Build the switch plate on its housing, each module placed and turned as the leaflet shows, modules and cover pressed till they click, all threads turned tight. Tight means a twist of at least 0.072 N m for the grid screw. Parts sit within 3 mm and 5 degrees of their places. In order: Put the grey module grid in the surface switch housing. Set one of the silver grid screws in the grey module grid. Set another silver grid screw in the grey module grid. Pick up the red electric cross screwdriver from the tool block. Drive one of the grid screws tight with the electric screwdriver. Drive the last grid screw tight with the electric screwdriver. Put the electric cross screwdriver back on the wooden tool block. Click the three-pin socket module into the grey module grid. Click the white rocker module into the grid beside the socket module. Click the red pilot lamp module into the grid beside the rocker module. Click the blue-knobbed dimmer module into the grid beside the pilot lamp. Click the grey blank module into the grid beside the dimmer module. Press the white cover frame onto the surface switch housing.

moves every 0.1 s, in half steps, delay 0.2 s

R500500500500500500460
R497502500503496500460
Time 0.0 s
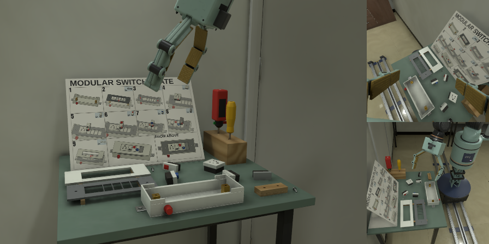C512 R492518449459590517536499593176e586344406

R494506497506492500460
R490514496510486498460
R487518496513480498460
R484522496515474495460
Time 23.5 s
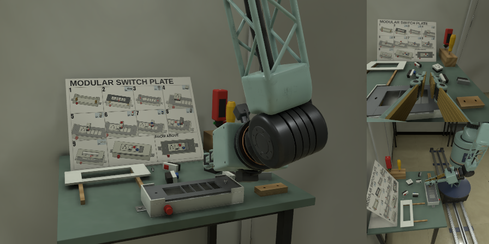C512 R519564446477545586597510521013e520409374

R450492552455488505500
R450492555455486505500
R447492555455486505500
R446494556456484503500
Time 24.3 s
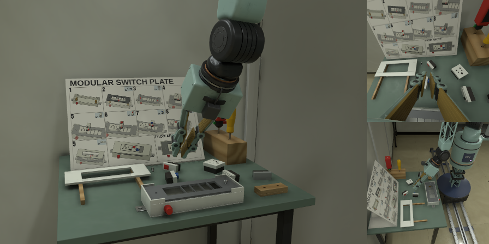C512 R498562467467583545594525525013e552377418

R453504549467490489500
R464500540478496488500
R456492530487496488500
R464504524487498488500
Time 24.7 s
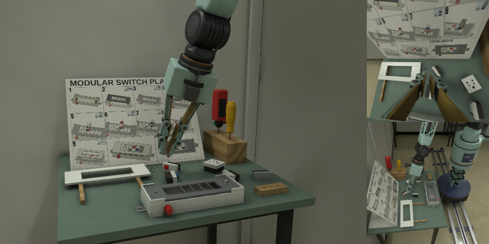C512 R489564479471594518594525525013e559379436

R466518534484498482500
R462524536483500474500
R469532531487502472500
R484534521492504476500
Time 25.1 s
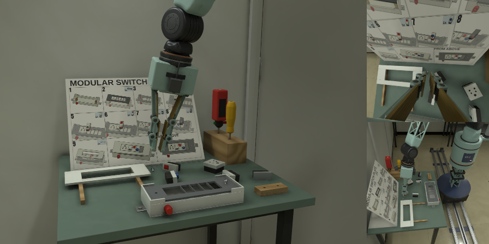C512 R482564486482598507596516525013e556386441

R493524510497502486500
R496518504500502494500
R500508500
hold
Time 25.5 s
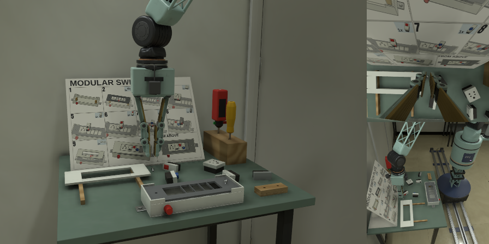C512 R477570491500600499597500522013e547401446

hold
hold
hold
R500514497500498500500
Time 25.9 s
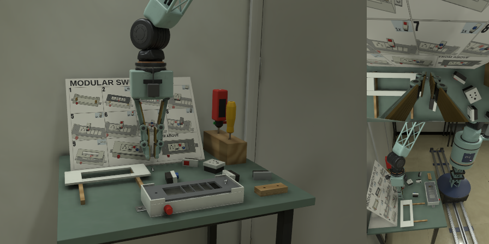C512 R477571491500600499598500522013e547402446

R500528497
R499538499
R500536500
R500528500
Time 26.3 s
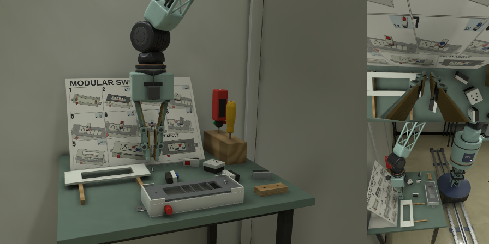C512 R477574490500600499597500523013e546404446

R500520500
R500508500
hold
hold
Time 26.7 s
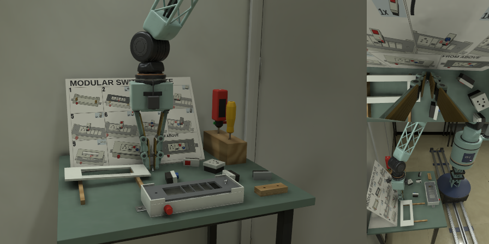C512 R477580490500600499597500523013e544408447

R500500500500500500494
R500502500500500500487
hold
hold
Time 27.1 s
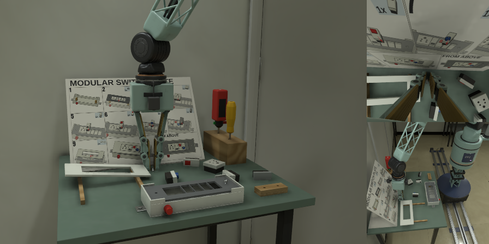C512 R477580490500600500597500523013e544408447

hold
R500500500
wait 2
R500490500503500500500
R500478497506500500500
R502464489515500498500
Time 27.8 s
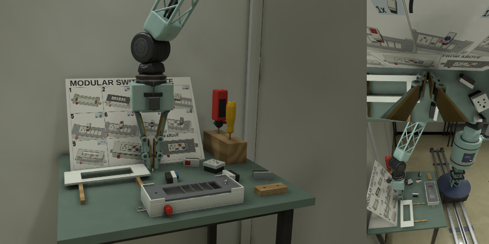C512 R477580490500600500597500523008e544408447

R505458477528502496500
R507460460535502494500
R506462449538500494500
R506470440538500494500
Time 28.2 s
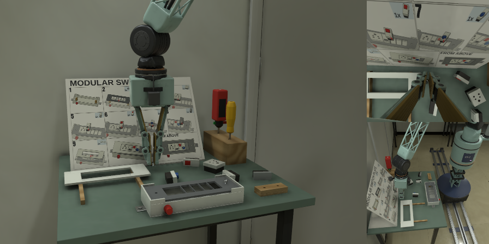C512 R478574488500600509598498522008e545401440

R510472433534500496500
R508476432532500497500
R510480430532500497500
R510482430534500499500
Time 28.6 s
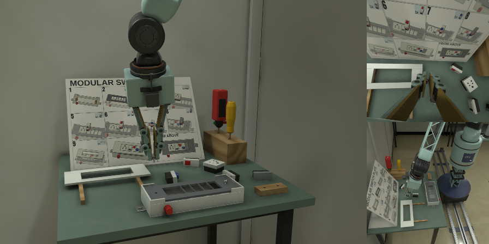C512 R479567476501594533597492521008e542391421

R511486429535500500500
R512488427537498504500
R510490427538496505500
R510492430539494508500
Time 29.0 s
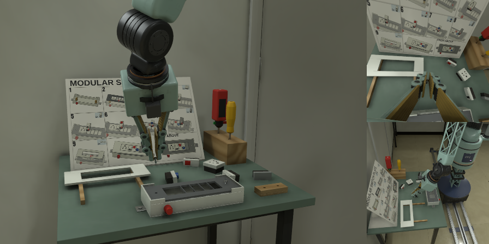C512 R482563462500585553597488519008e537388402

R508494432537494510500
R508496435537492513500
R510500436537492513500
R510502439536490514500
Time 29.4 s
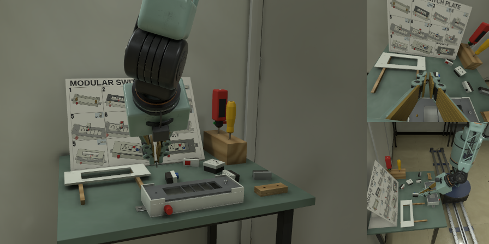C512 R484561447492568573597490521008e530392381

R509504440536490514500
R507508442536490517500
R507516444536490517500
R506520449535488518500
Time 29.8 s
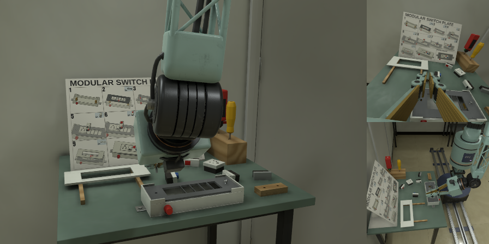C512 R485560434479548585596495526008e523404362

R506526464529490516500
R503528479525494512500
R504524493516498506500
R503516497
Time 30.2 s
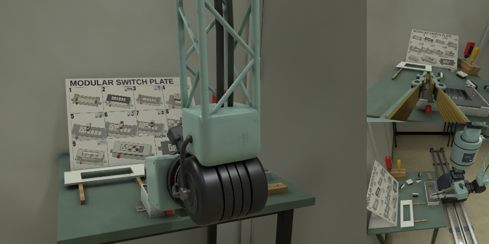C512 R486564423468526591594500533008e515424347

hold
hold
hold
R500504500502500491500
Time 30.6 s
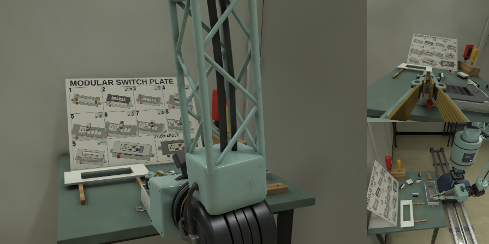C512 R487568422466518592594500534008e512434344

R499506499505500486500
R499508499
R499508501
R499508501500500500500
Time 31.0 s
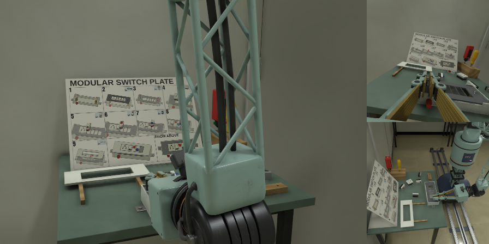C512 R487568422467519593594495534008e512434343

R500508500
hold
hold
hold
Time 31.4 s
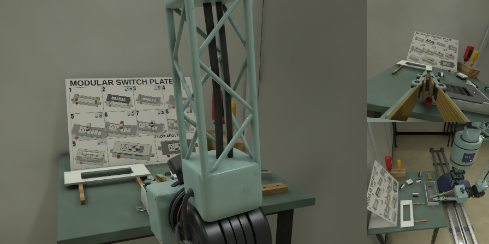C512 R487570422468518593594493534008e512436343

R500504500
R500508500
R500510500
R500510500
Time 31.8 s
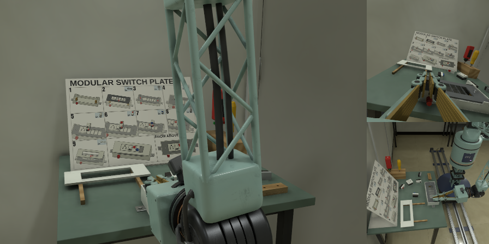C512 R487570422468519593594494534008e511437343

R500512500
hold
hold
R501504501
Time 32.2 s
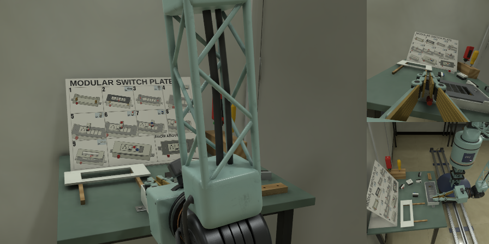C512 R487571422468517593594494534008e511438343

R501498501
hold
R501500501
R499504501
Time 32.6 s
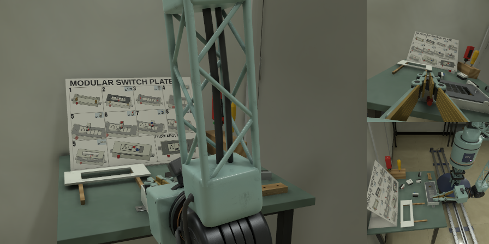C512 R487571422468518593594494534008e511437343

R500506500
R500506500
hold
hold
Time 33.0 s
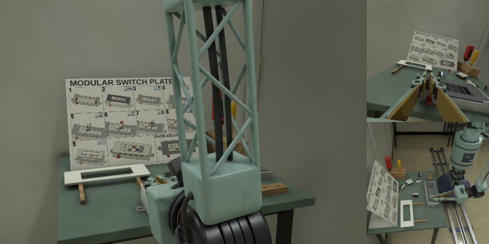C512 R487571422468518593594493534008e511437343

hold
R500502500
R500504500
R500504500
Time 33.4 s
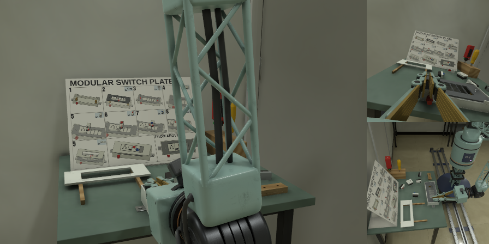C512 R487571422468519593594494534008e511438344

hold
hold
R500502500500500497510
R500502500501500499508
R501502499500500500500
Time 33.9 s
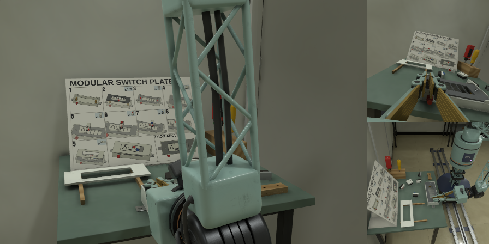C512 R487572422468518593594494534008e511438344

hold
hold
hold
hold
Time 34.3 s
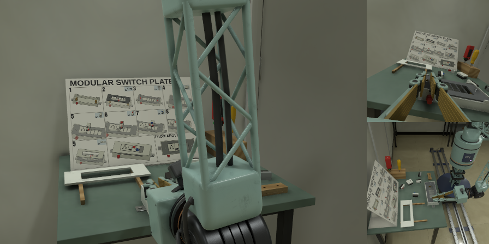C512 R487572422468518593594493534015e511438343

hold
R499490501
R502478504496502502540
R511462518489504506540
R520456535479508511540
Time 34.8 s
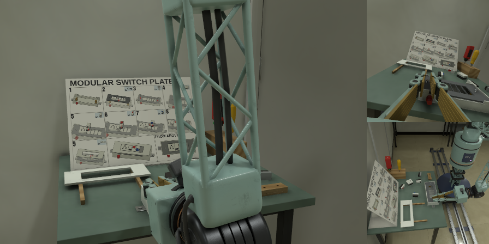C512 R487571422468518593594493534016e511438343

R531454550471512511540
R535456556467516513536
R535460559465516511500
R535462559465518511500
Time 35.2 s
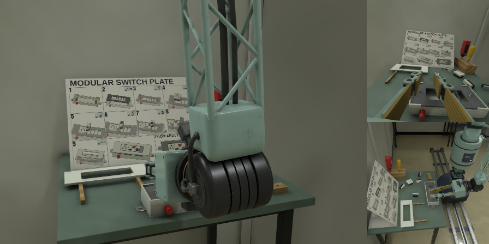C512 R491562430471530591596506528048e516421351

R537462561465518511500
R535464559465518514500
R535466559465518514500
R535466559465516511500
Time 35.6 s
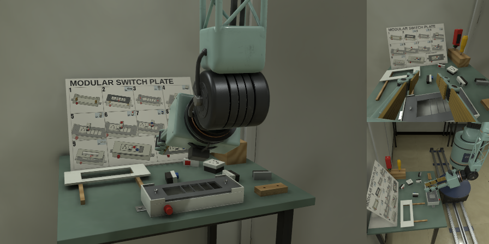C512 R499554443478549584597520514062e526397369

R535466559467516513500
R535466559465516514500
R535468559465516514500
R537466563465516514500
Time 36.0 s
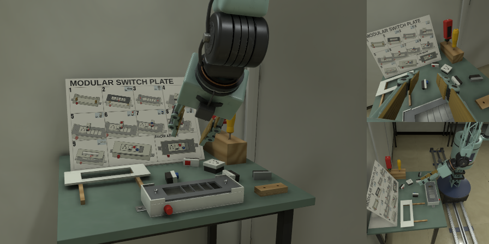C512 R506547455481565573595532496062e542378387

R537468563465516514500
R537466563467516516500
R538466565467514516500
R538468568465514517500
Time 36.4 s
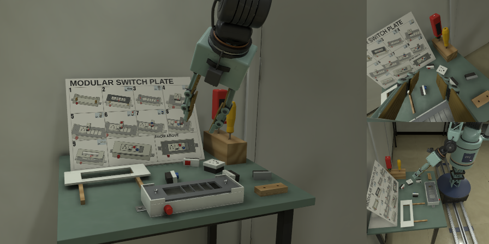C512 R514540468481579558589539476062e561362404

R539468570467514518500
R539468570468514517500
R541468570468514517500
R540470572468514517500
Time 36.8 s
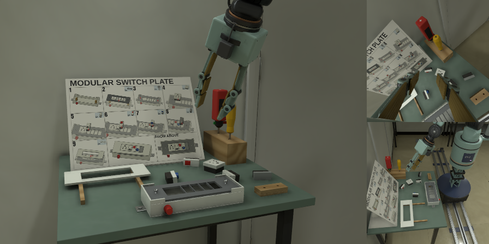C512 R522533482476588541580542458062e581352419

R537472572470514518500
R536472573471514517500
R536472573471512517500
R537472575471512517500
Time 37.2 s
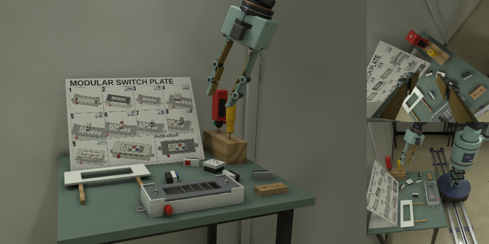C512 R530527497468592524570540440062e598348433

R536476576471514520500
R534480575471514520500
R534484575472514518500
R534486575474512520500
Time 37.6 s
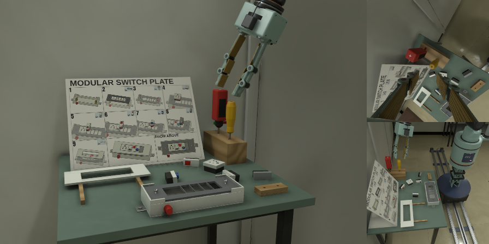C512 R538522512459591508559533426062e611349446

R532494575474514520500
R529500575473514521500
R523512570471514520500
R516526566472514518500
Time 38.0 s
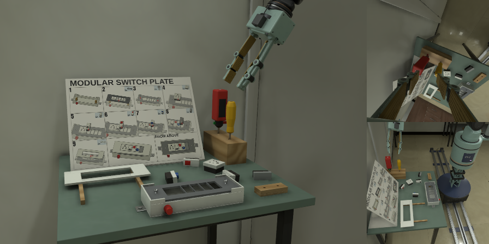C512 R546519528448585494547523415062e621356461

R502542548472514518500
R493552531472512515500
R486550515477508514500
R482542502482506511500
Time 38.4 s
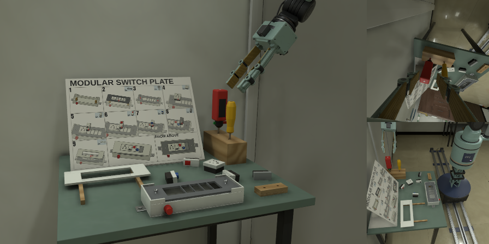C512 R549525539437576482537509408062e627369479

R487526496490504508500
R491516498496502504500
hold
R497502500
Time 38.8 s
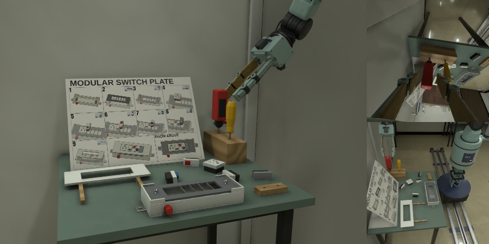C512 R546532540433570476534500406062e626381490

hold
hold
R480520492
R458540486
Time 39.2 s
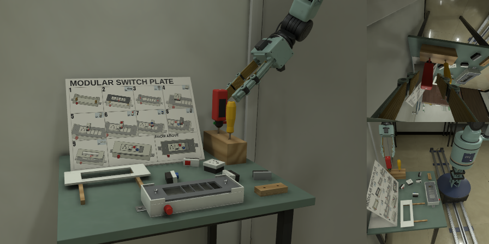C512 R546533540432569476534500406062e626382491

R445556483
R451552482
R464538486
R474528490
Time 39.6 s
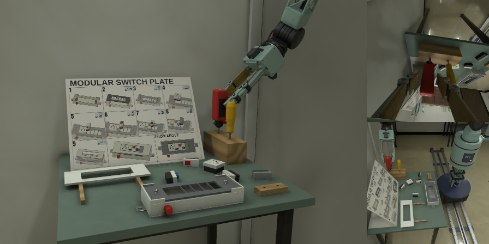C512 R537541537432569475534500406062e620387492

R488512495
hold
hold
R500500500500500500468
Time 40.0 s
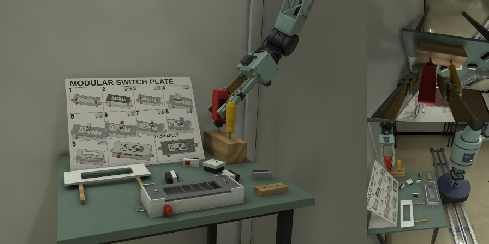C512 R533546536432569475534500406062e616391493

hold
hold
hold
hold
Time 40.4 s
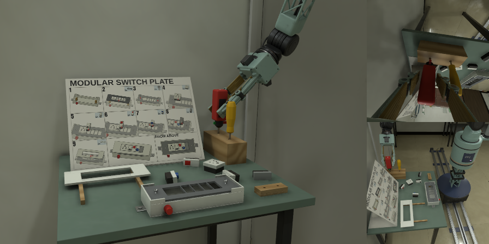C512 R533546536432569475534500406053e616391493

hold
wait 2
R500486500
R500472500503500500500
R500454500504500501500
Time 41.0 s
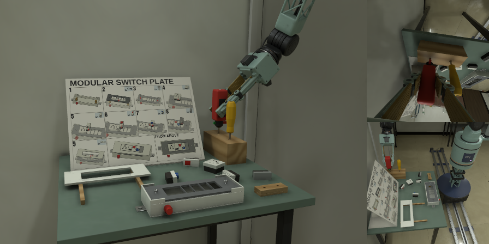C512 R533546536432569475534500406041e616391493

R500444503506500503500
R500440503506500503500
R499438504506498503500
R499436501507498504500
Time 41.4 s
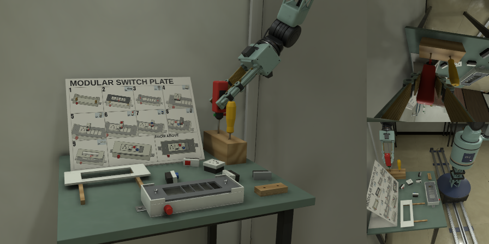C512 R533537536432570477533502406042e617385489

R497428500509500505500
R488422478510500504500
R477428454506500503500
R475450420503498500500
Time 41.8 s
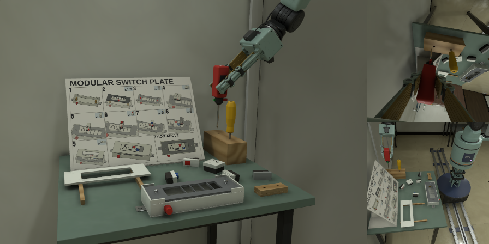C512 R532523535430569482533509406041e620375482

R483474400499496499500
R488492389494496500500
R492500387492494500500
R494508388492494500500
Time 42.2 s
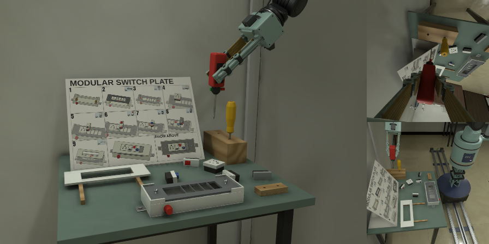C512 R528514518430569483533511406041e618363469

R496512388492494500500
R498516390493494499500
R499518388493496499500
R501522390493496499500
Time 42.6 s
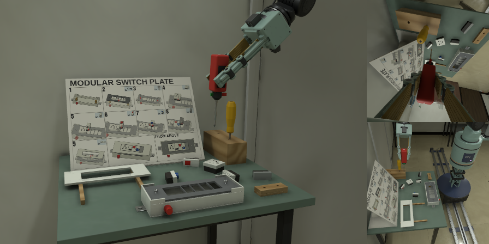C512 R527516494430568480535508407041e616357460

R502524391493496499500
R504526392493498499500
R505530391
R510532398494500497500
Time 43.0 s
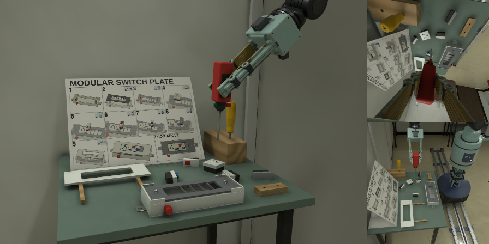C512 R527521471430568477535505407041e611354454

R513534409494500495500
R514530431494500495500
R512524457
R510516480497500497500
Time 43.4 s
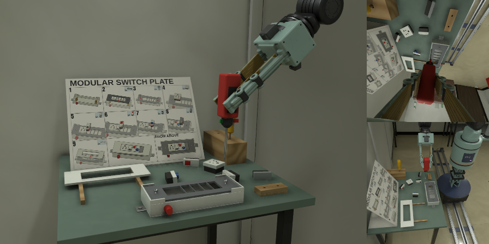C512 R529528451431569477534502406041e604354450

R507510493
hold
R500500500
hold
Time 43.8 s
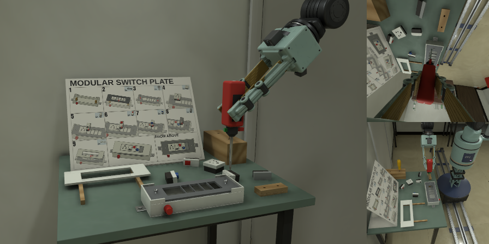C512 R531531447432569476533500406041e601356450

hold
R492504488503500500500
R485510472
R483516471504500498500
